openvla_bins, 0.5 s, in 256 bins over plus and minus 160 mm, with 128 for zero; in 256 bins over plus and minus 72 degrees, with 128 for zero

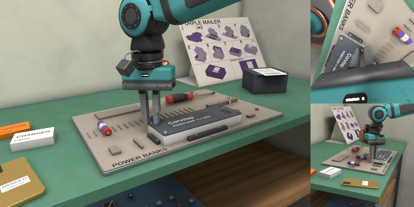R -9 34 554, 5 95 31, -96 -3 27, 13. Camera 1106, -5 -95 -32

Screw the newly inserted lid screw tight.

128 128 128 123 29 95 31
